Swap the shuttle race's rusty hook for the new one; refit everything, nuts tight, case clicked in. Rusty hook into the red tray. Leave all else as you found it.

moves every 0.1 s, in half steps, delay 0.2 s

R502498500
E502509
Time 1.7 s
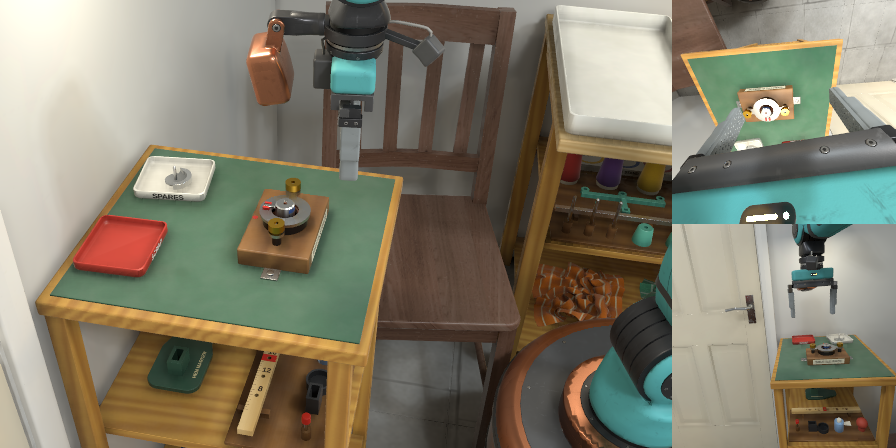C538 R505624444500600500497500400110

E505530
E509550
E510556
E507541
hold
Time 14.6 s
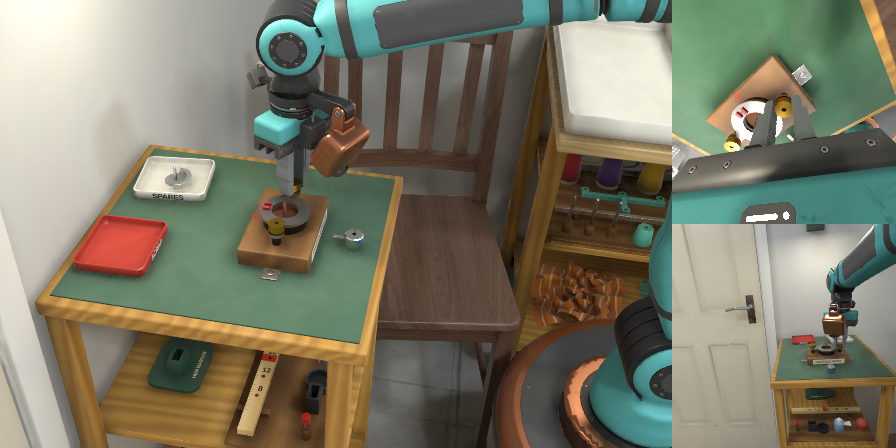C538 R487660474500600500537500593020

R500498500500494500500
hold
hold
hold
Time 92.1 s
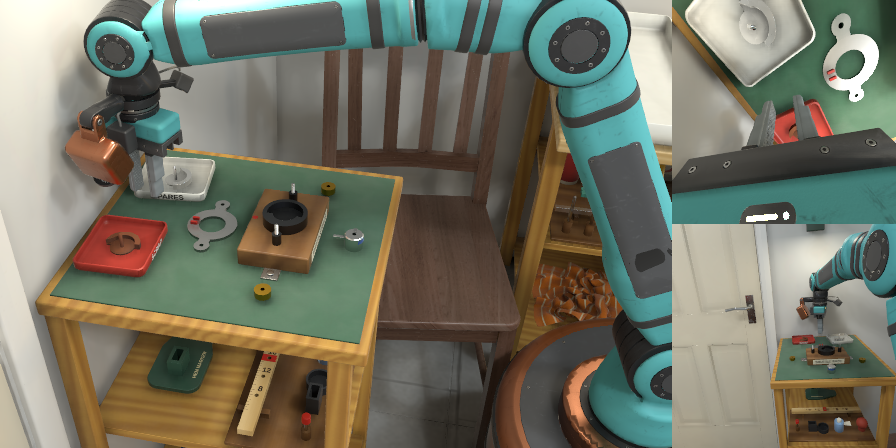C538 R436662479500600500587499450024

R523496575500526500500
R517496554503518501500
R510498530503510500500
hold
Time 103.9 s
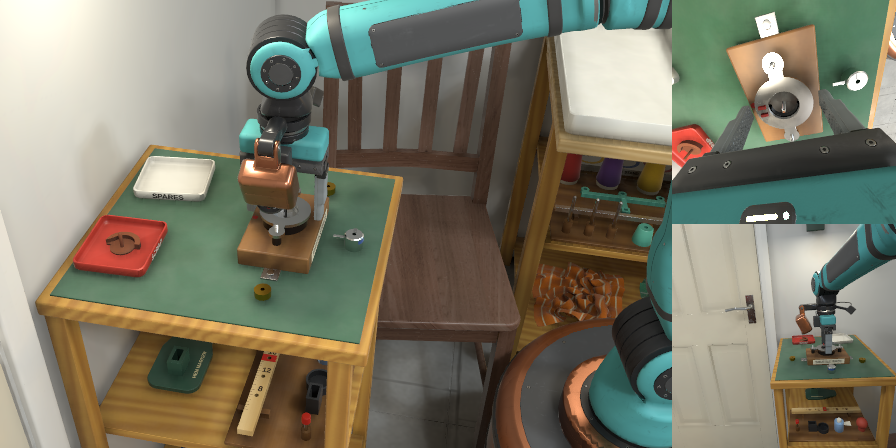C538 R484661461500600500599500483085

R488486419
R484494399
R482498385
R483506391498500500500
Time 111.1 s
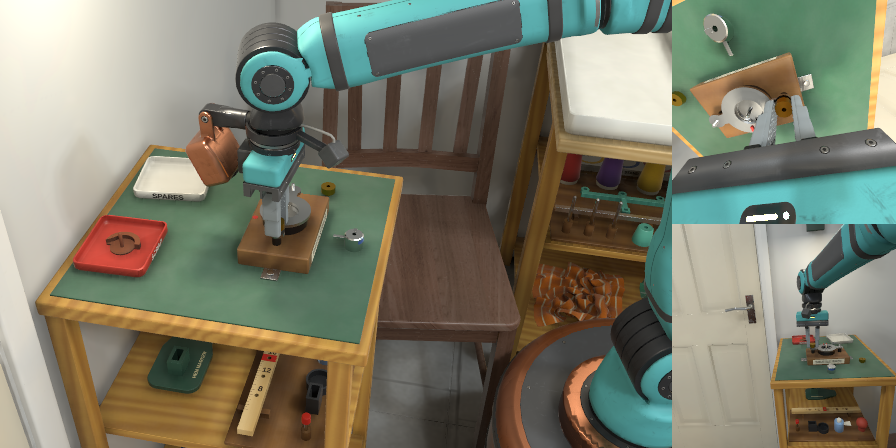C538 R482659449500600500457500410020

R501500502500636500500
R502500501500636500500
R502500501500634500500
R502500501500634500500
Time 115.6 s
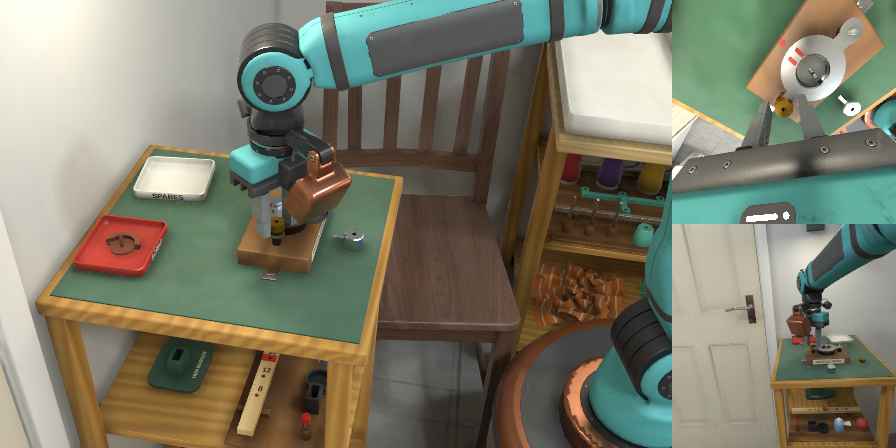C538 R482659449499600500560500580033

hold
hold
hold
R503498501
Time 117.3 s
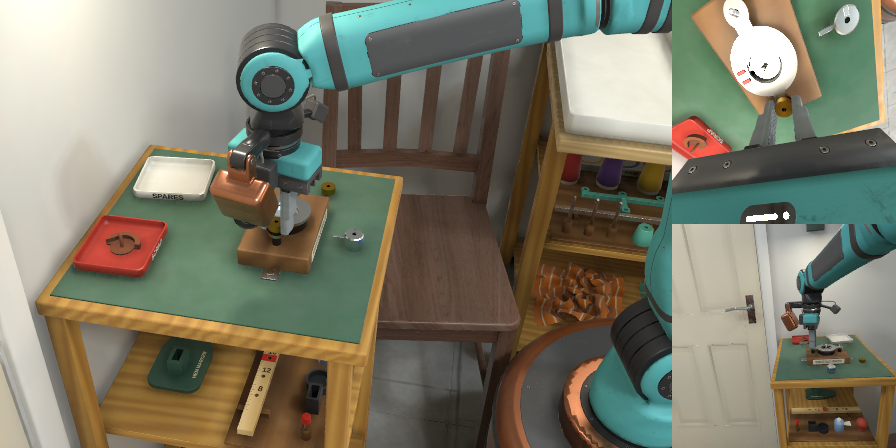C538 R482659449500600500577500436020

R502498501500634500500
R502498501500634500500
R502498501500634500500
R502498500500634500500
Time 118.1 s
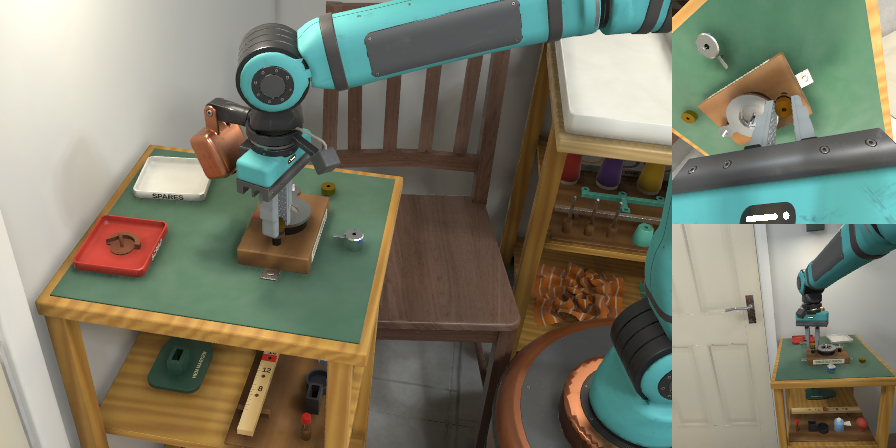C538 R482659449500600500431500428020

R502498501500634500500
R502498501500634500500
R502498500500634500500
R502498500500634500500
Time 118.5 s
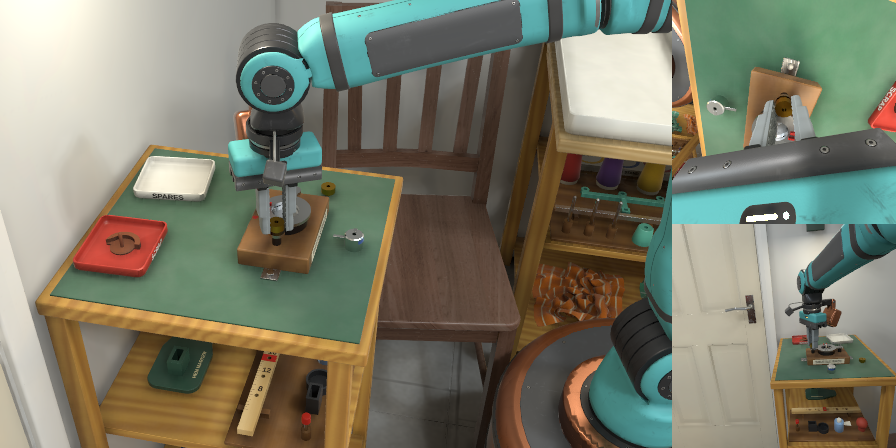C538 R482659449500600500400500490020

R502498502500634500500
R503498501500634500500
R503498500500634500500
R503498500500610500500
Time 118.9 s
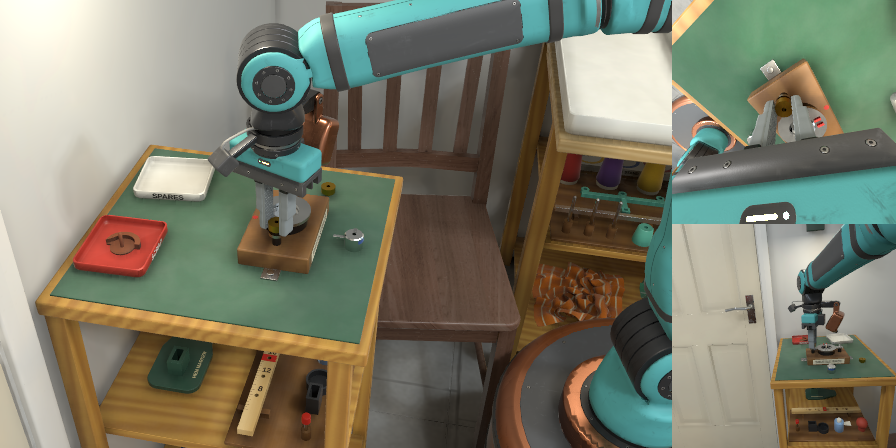C538 R482659449500600500425500566020

R502498501500566500500
hold
hold
hold
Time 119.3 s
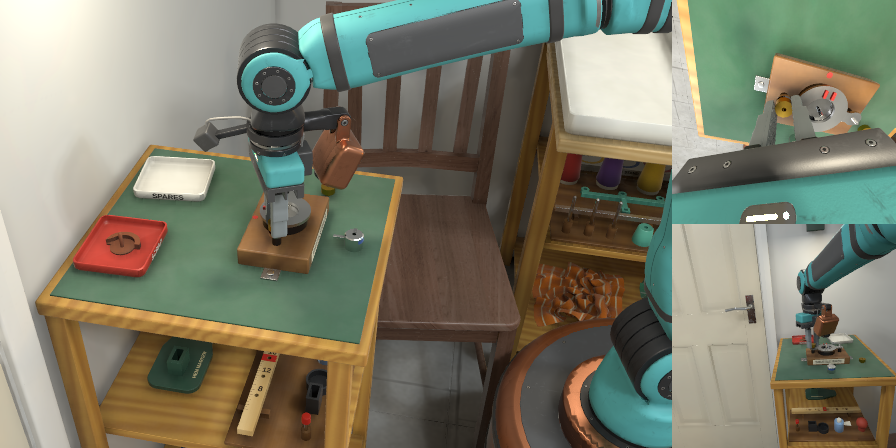C538 R482659449500600500474500597020

R502498500500480498513
R502498500500454498500
R502498501500418500500
R504498501500392500500
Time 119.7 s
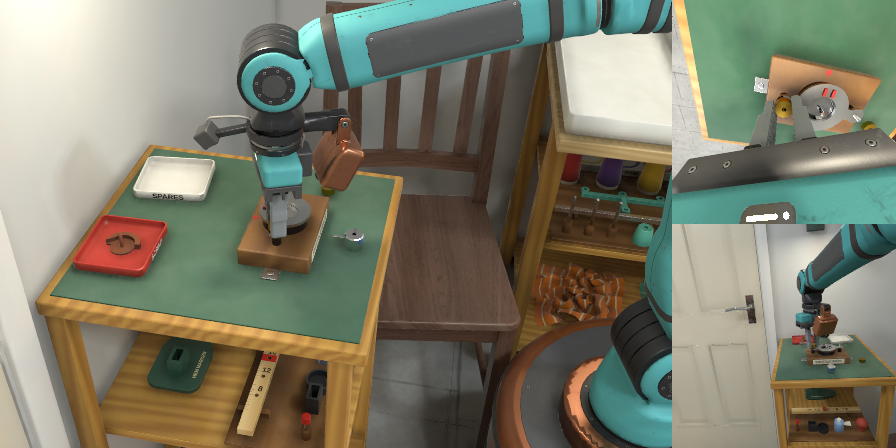C538 R482659449500600500469500595033

R504496500500374500500
R503498500500368500500
R502498499500366500500
R500498500500366500500
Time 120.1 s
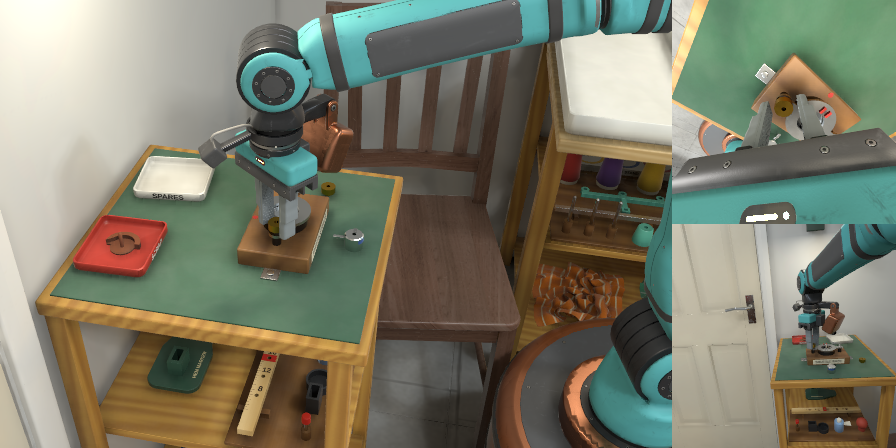C538 R482659449500600500418500557033

R503496501500366500500
R502496502500366500500
R502498500500366502500
R502498501499366502500
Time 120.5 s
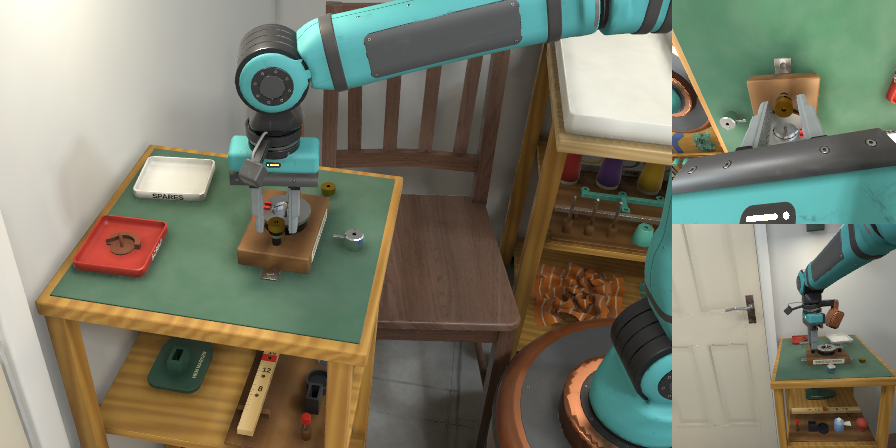C538 R482659449501600500402501479033

R503498499500366500500
R503498500500366500500
R502498499500366500500
R501498502498368501500
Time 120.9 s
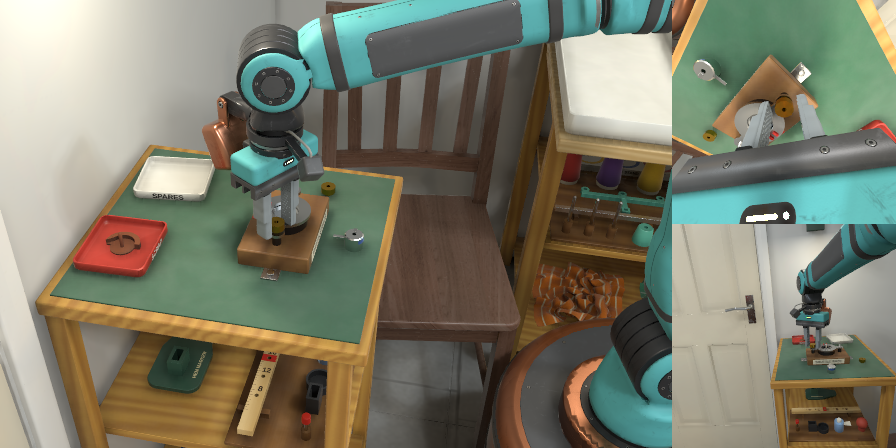C538 R482659449500600500458501409033

R502496501500368500500
R502498502500366500500
R502498500500366500500
R502498501498366499500
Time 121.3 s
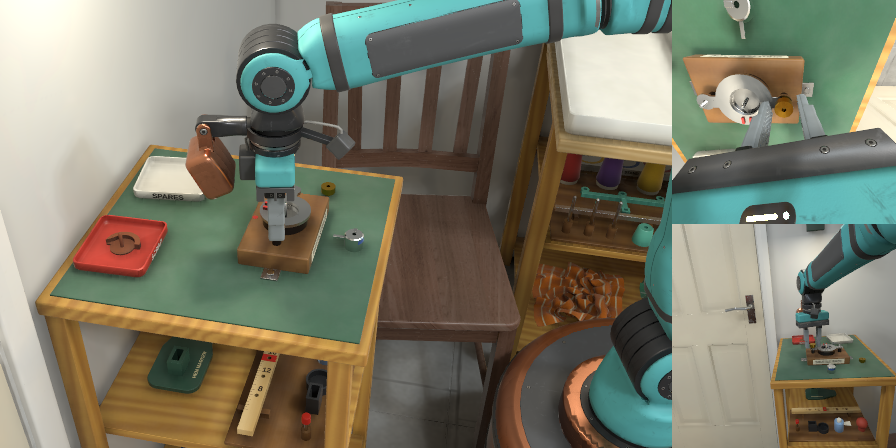C538 R482659449500600500537500407033

R502498501498366499500
R501498501500366500500
R502498499500366500500
R502496499500368500500
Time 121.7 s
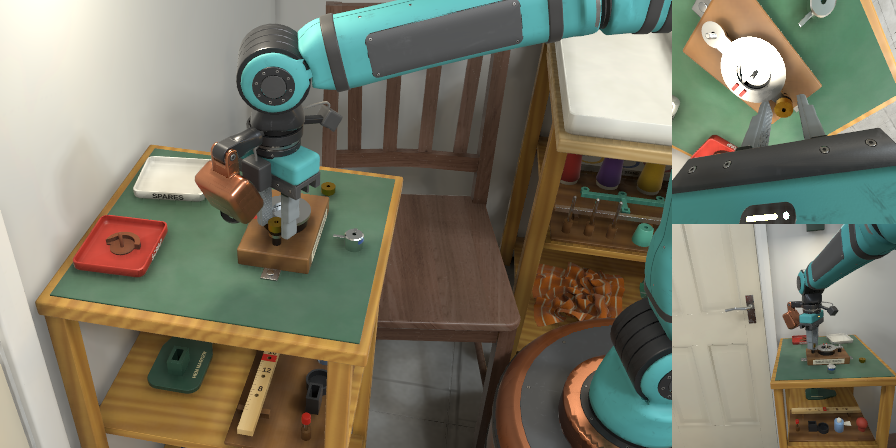C538 R482659449500600500589500454033

R502496500500366500500
R502498500500366500500
R502498500500366500500
R502498501500374500500
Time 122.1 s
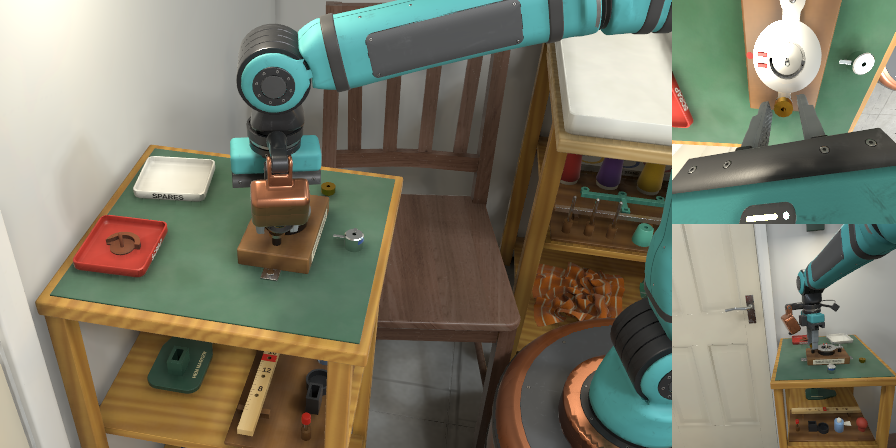C538 R482659449500600500594500533033

R502498501500412500500
R501498501500456500500
hold
hold
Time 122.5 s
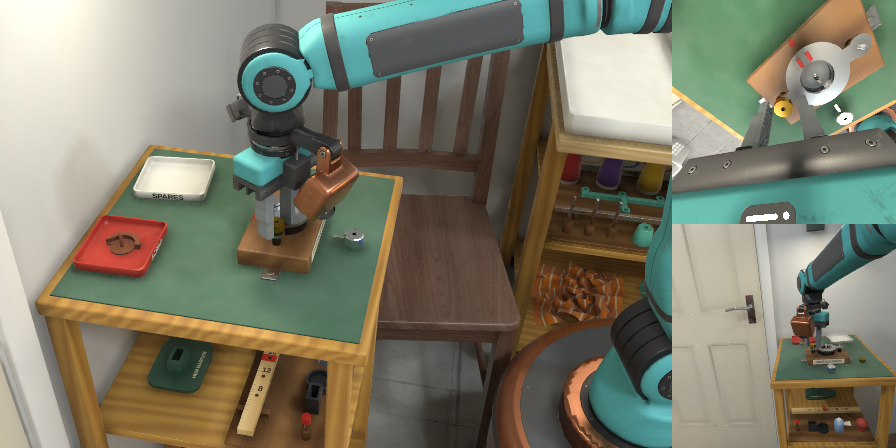C538 R482659449500600500553500585033

hold
R502496499500520500467
R502496499500544500500
R502498499500582500500
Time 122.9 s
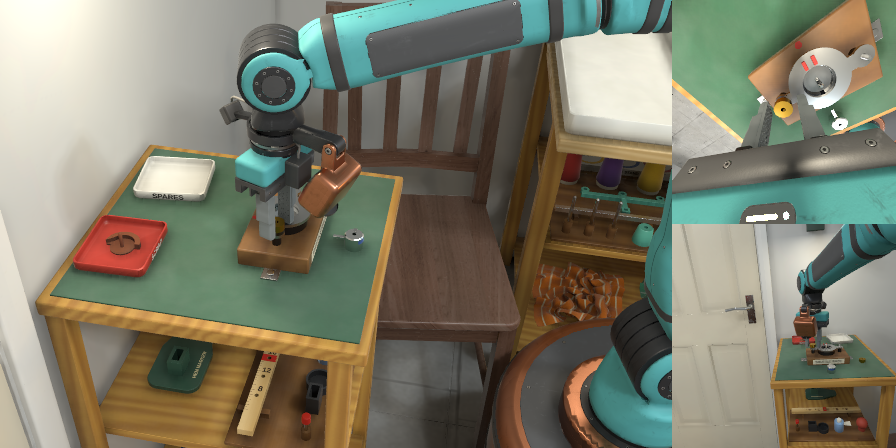C538 R482659449500600500551500586033

R503498500500610500500
R501498501500628500500
R502498501500632500500
R502498501500634500500
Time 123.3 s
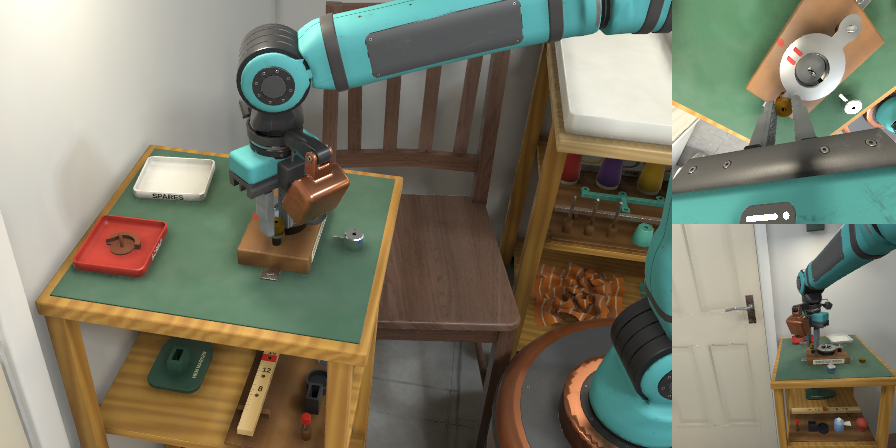C538 R482659449500600500586500550020

R502498500500634500500
R502498500500634500500
R502498500500634500500
R503498501500634500500
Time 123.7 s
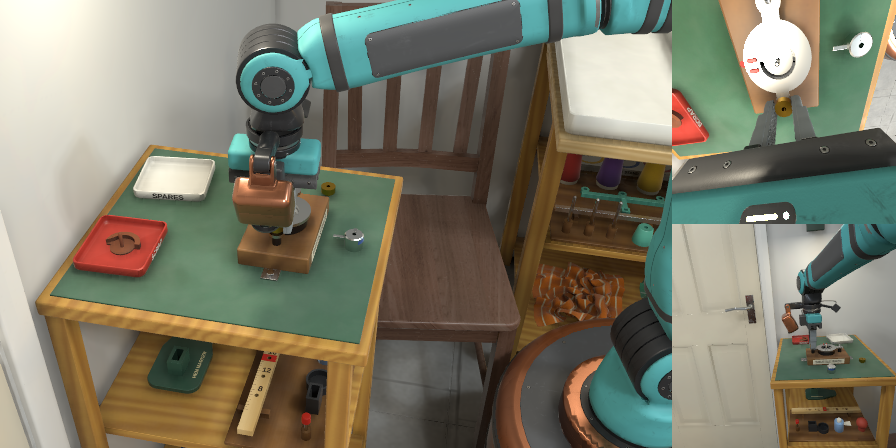C538 R482659449500600500596500472020

R503498501500634500500
R503498500500632500500
R502498501500632500500
R502498501500634500500
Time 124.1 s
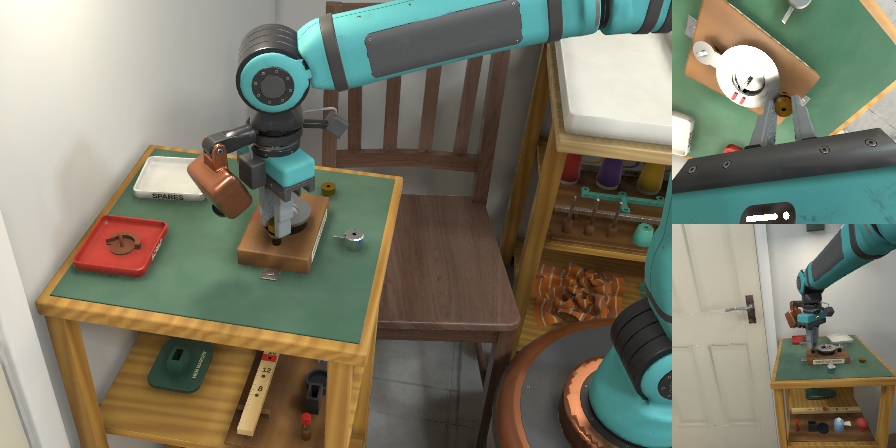C538 R482659449500600500545500411020

R502498500500634500500
R502498500500634500500
R502498500500634500500
R502498499500634500500
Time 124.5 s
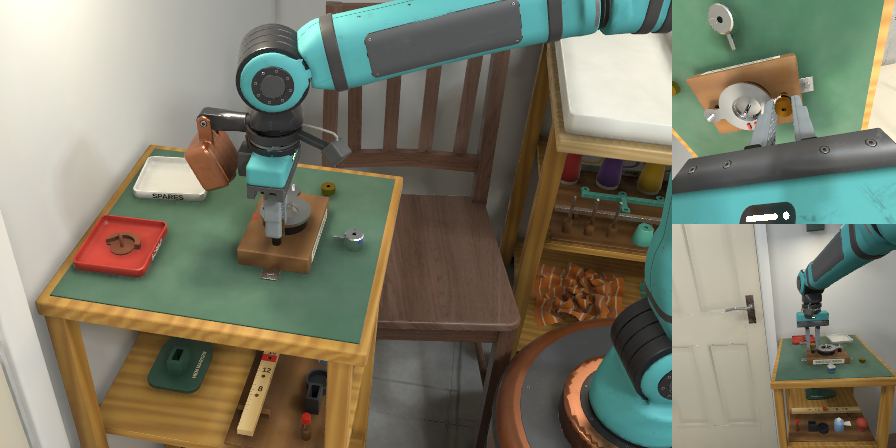C538 R482659449500600500466500406020

R503498500500634500500
R503498500500634500500
R503498499500634500500
R503498499500634500500
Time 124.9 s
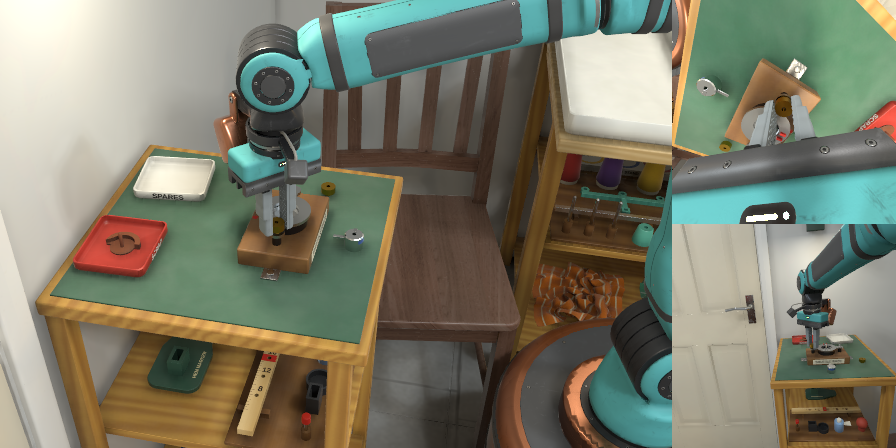C538 R482659449500600500408500461020

R502498500500634500500
R502498500500634500500
R502498499500634500500
R502498499500634500500
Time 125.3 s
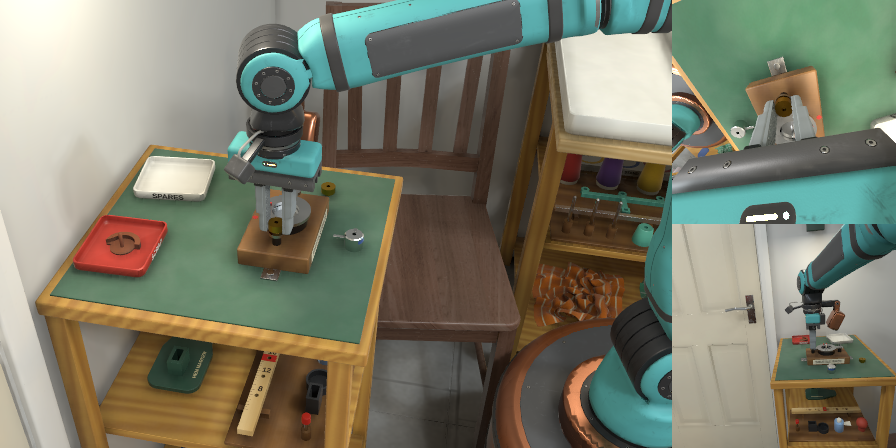C538 R482659449500600500409500540020

R501498499500626500500
R501498498500588500500
R502498501500544500500
hold
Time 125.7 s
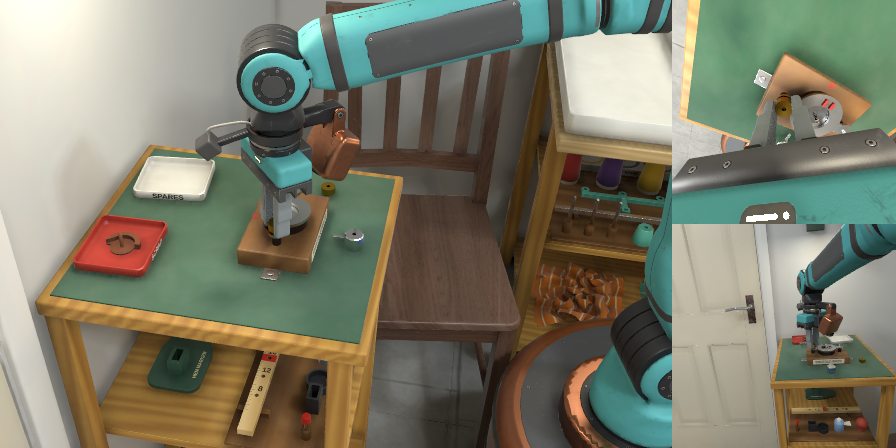C538 R482659449500600500470500595020

hold
hold
R502498500500480500513
R502498500500454500500
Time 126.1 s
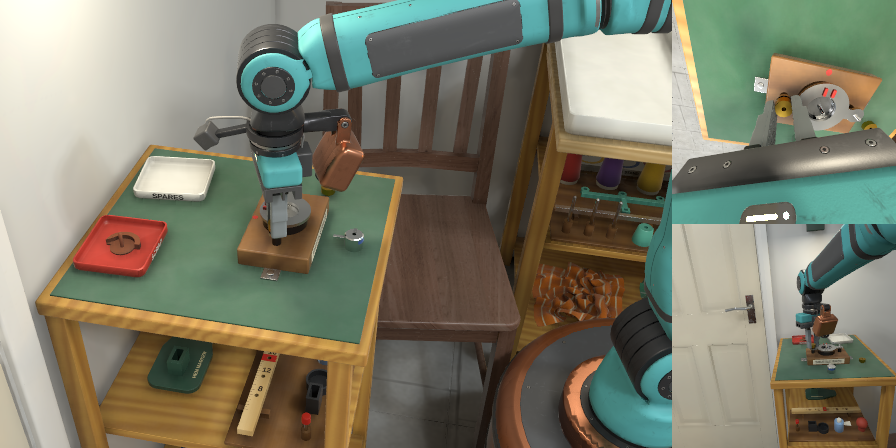C538 R482659449500600500475500597020

R502498501500418500500
R501498498500392500500
R501498498500374500500
R501498498500368500500
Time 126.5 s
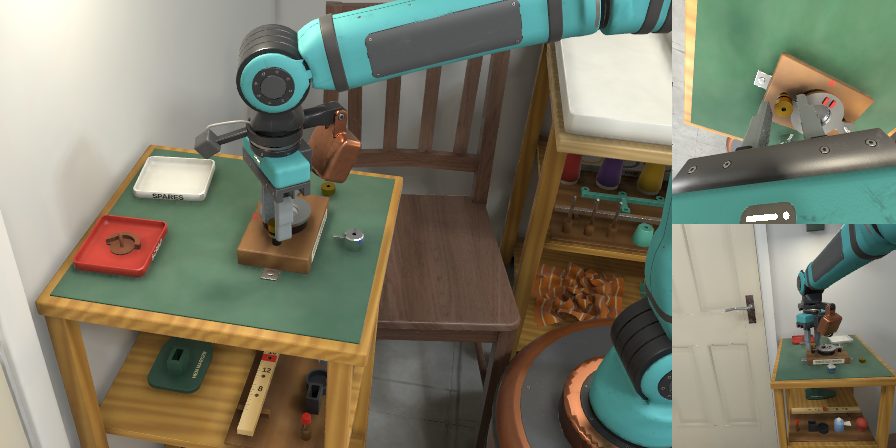C538 R482659449500600500438500579033

R503496500500366500500
R503496501500366500500
R503496501500366500500
R502498502500366502500
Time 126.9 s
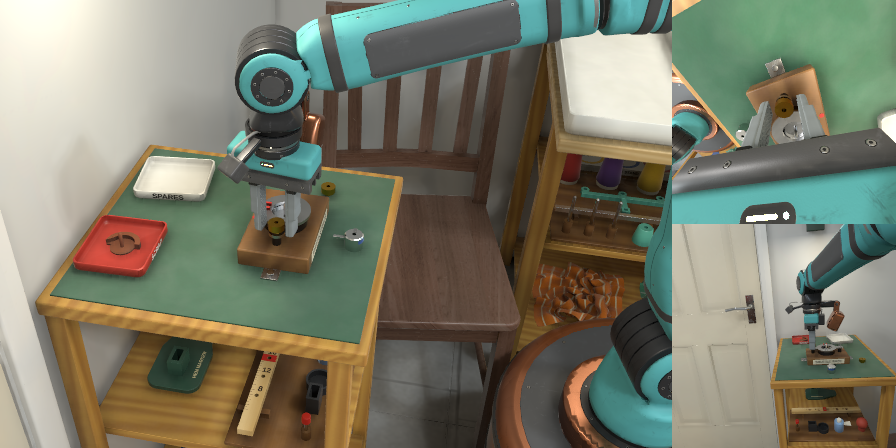C538 R482659449501600500400501510033

R502498500500366502500
R502498501499366502500
R502498501500366500500
R501498501500366500500
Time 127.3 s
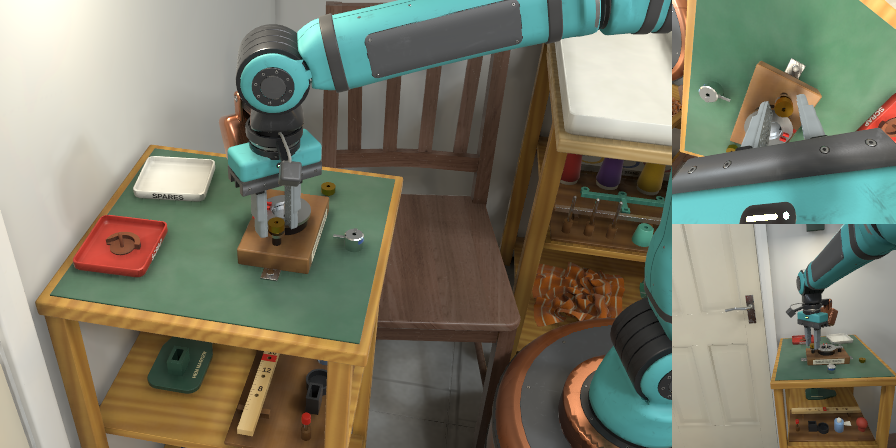C538 R482659449500600500425500434033

R503498500500366500500
R502496499500368500500
R502498500500368500500
R502498500500366500500
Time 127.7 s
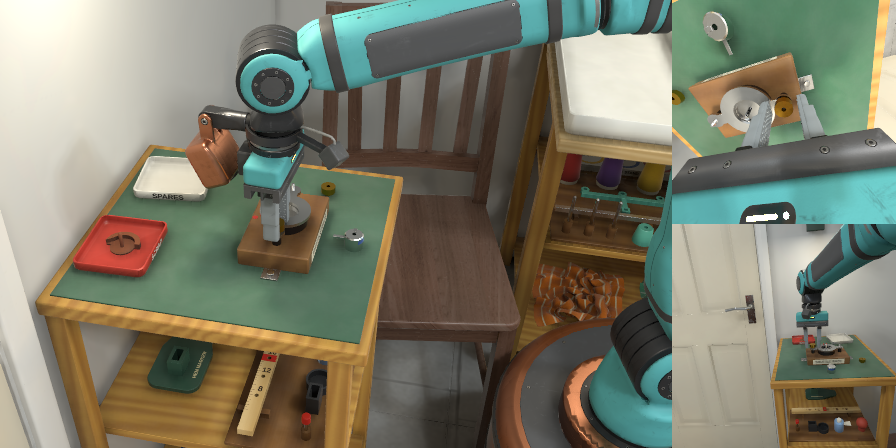C538 R482659449500600500497500400033

R502498502498366500500
R502496501498366499500
R502496501500366500500
R503498500500366500500
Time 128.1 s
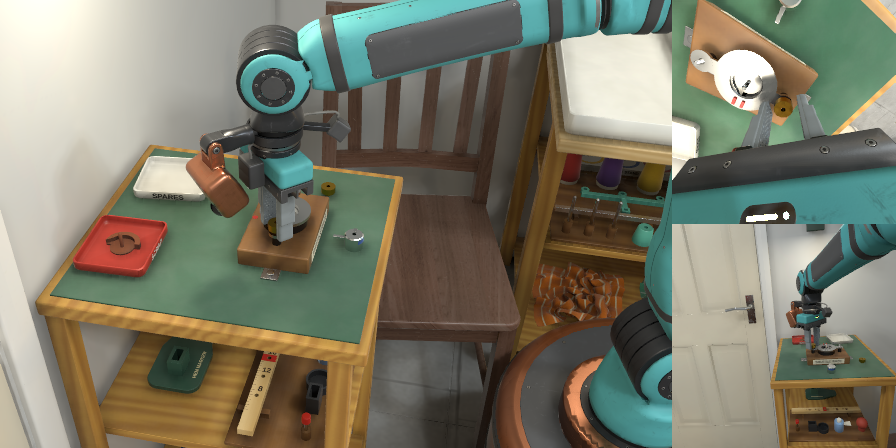C538 R482659449500600500571500429033

R503498501500366500500
R501498502500368500500
R500498500500366500500
R500498500500366500500
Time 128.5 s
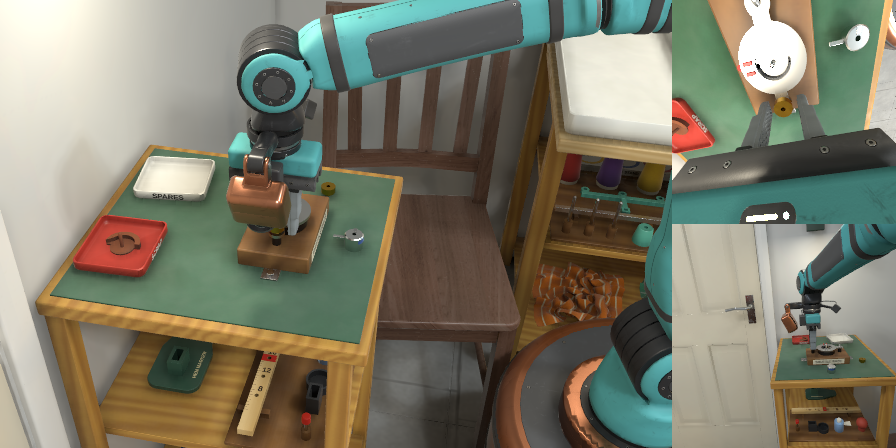C538 R482659449500600500599500513033

R502498500500366500500
R502498501500374500500
R503498500500412500500
hold
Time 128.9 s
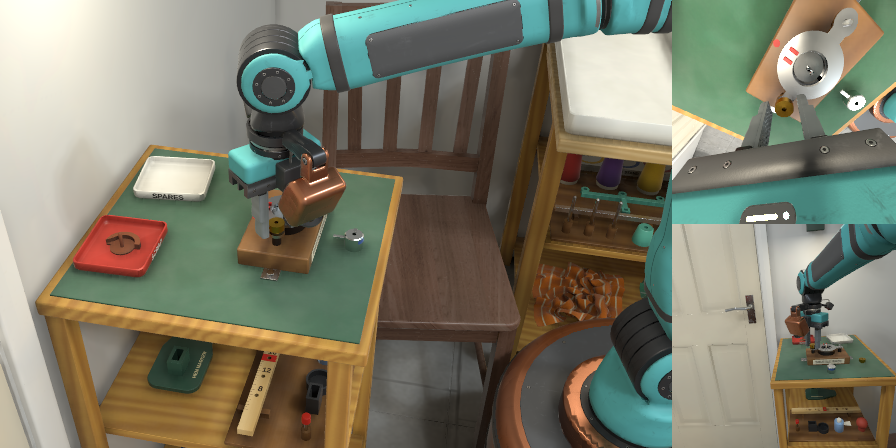C538 R482659449500600500567500575033

R502498499500488500500
hold
hold
R501496502500520500467
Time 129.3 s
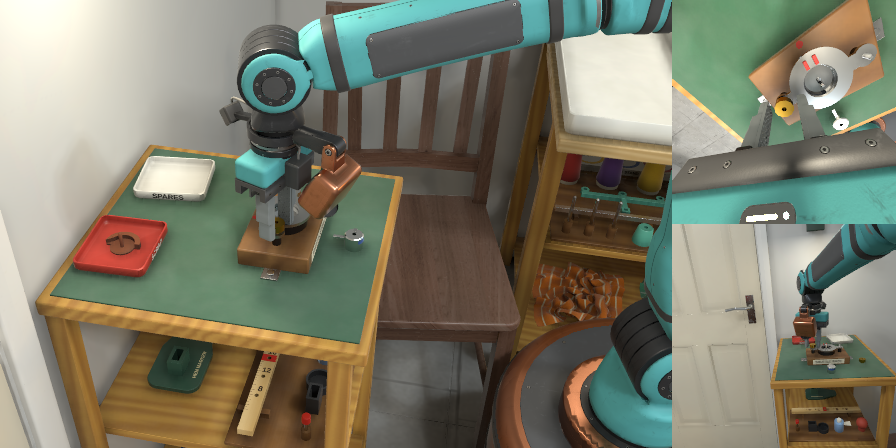C538 R482659449500600500551500586033

R501496502500546500500
R501498502500582500500
R501498502500610500500
R501498501500626500500
R502498501500632500500
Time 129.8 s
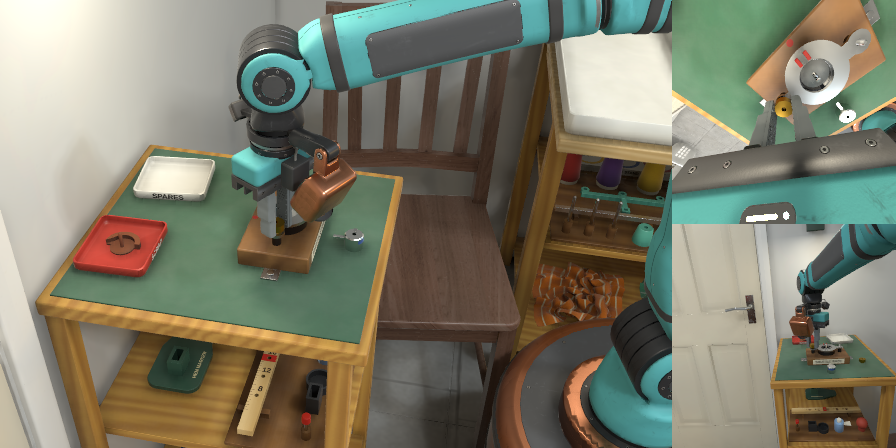C538 R482659449500600500575500566020

R502498501500634500500
R502498500500634500500
R502498500500634500500
R502498502500634500500
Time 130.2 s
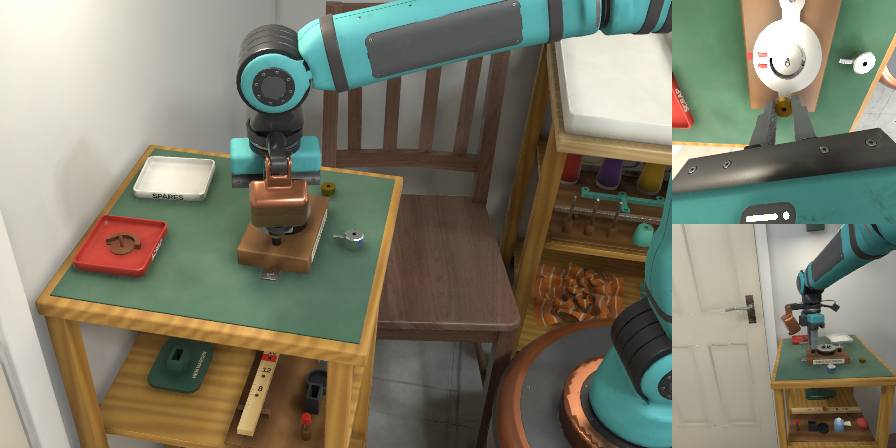C538 R482659449500600500598500482020

R503498501500634500500
R501498502500634500500
R501498501500634500500
R502498501500634500500
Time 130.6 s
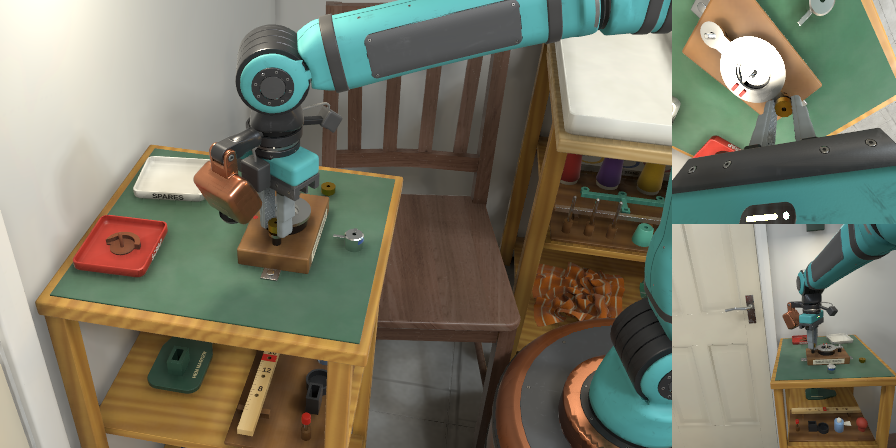C538 R482659449500600500562500422020

R502498501500634500500
R502498500500634500500
R502498500500634500500
R502498500500634500500
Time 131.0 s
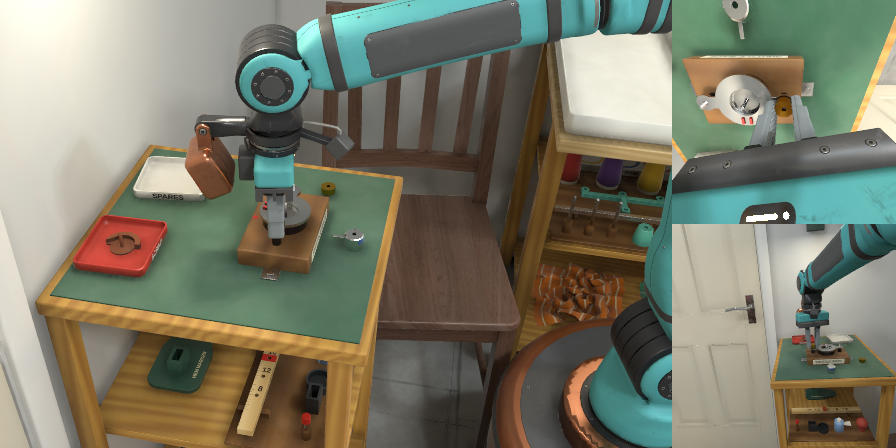C538 R482659449500600500485500401020

R503498501500632500500
R501498502500632500500
R502498501500634500500
R502498501500634500500
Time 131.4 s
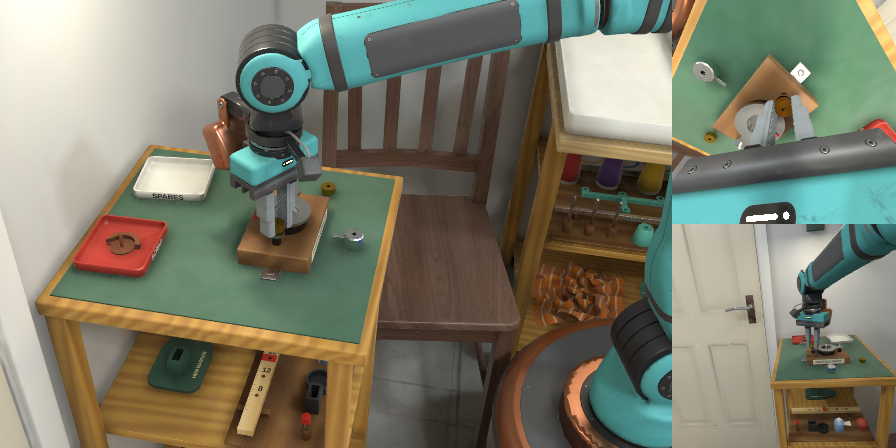C538 R482659449500600500418500443020

R502498501500634500500
R502498500500634500500
R502498500500634500500
R502498499500634500500
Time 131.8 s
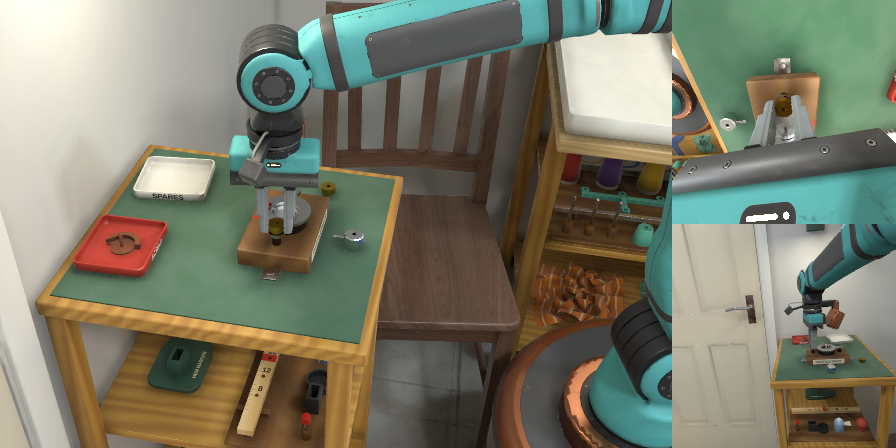C538 R482659449500600500402500521020

R500498500500634500500
R501498502500626500500
R502498501500588500500
R502498501500544500500
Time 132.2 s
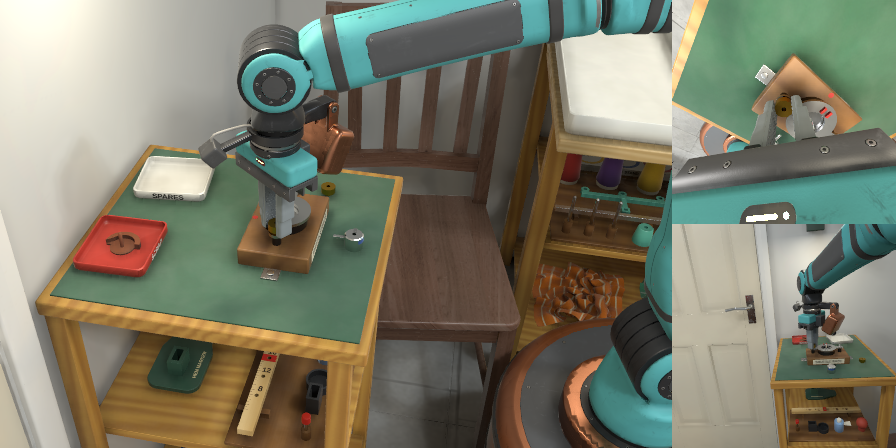C538 R482659449500600500448500586020

hold
hold
hold
R502498501500480500513
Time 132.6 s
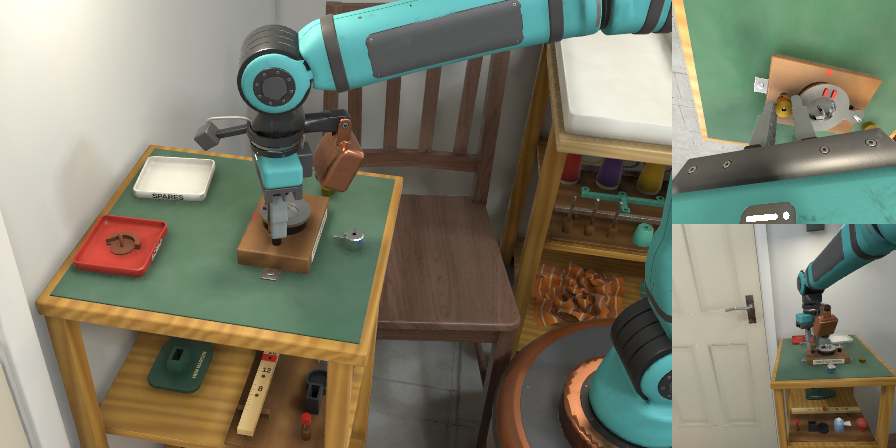C538 R482659449500600500475500597020

R502498501500456500500
R502498501500418500500
R502496501500390500500
R502496501500372500500
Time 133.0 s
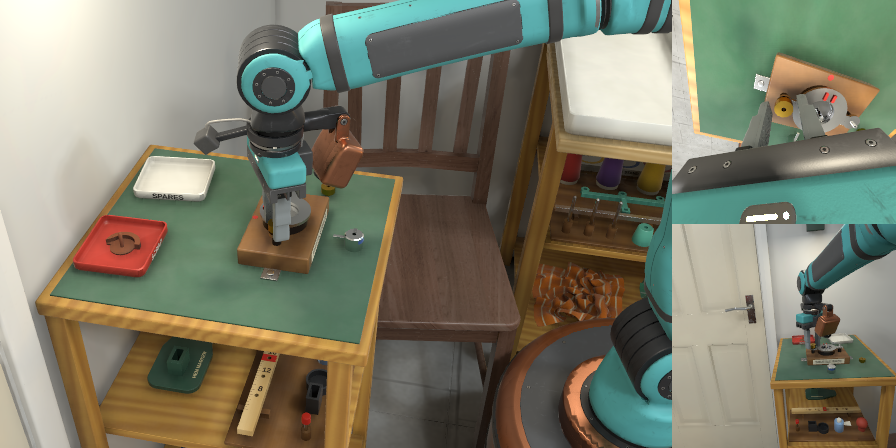C538 R482659449500600500453500589033

R500496500500368500500
R502498499501366502500
R502498499501366502500
R504498501501364502500
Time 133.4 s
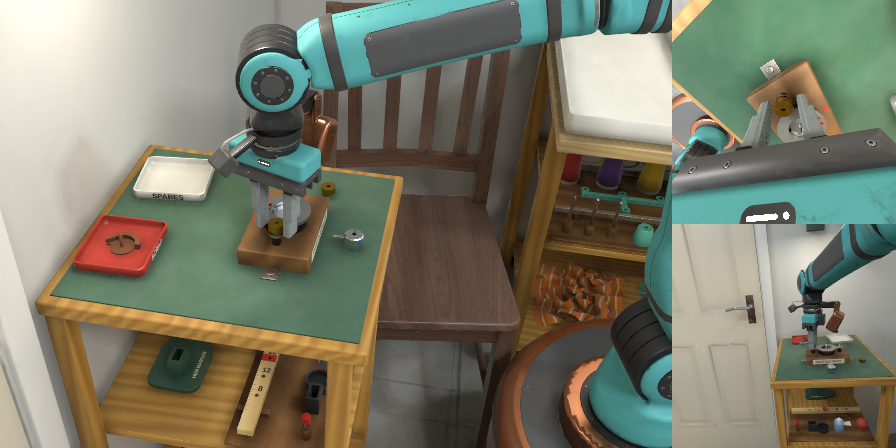C538 R482659449500600500404500529033

R502498502500364500500
R502498500500366500500
R500498500500366500500
R503498499500366500500
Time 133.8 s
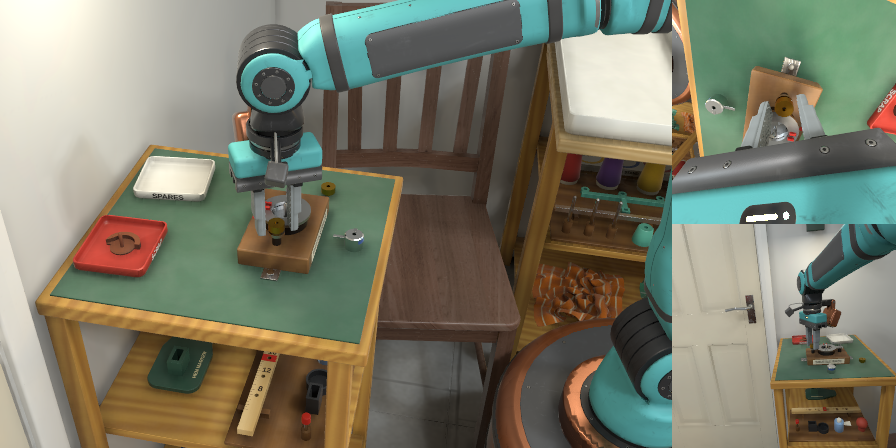C538 R482659449500600500414500449033

R501498501500366500500
R503498500500366500500
R503496501498366501500
R502496500498364500500
